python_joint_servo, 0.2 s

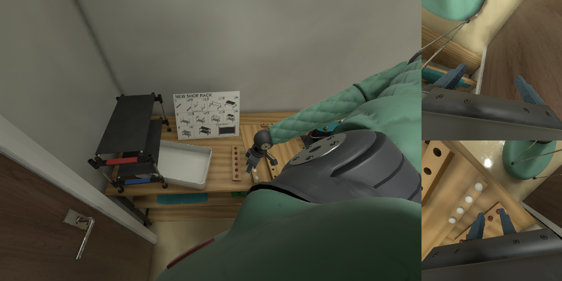R joints 26 94 -79 132 58 -44 28, 330 -481 915, 1 15 -99, -34 93 13, 33. L joints -56 34 -15 121 -18 -34 38, 155 298 697, 49 -6 -87, 21 98 5, 110. Torso joints 900. Base. Head -38 50. Camera 111 -51 1655, 51 -40 -77, -62 -79 0
right.servo_j([0.456, 1.645, -1.372, 2.301, 1.015, -0.765, 0.488])
right.gripper.move(0.033)
left.servo_j([-0.983, 0.593, -0.266, 2.116, -0.311, -0.596, 0.655])
left.gripper.move(0.110)
torso.move(0.900)
base.move(0.000, 0.000, 0.000)
head.move(-0.667, 0.870)

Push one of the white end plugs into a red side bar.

right.servo_j([0.413, 1.649, -1.408, 2.309, 0.844, -0.811, 0.546])
head.move(-0.664, 0.869)
